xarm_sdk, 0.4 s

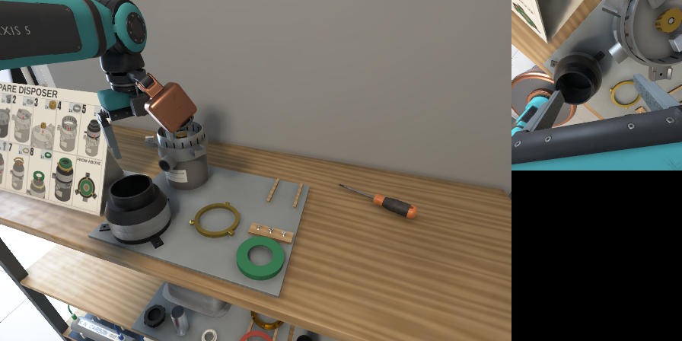R 681 17 194, 0 0 -100, 86 -51 0, 110. Base. Camera 257 -358 461, 80 23 -55, 28 -96 0
arm.set_servo_cartesian([681.4, 17.2, 194.1, 179.9, 0.0, 59.4])
arm.set_gripper_position(848)
base.move(0.0, 0.0, 0.0)

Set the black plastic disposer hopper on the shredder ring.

arm.set_servo_cartesian([617.0, 26.1, 176.4, 180.0, 0.1, 57.1])
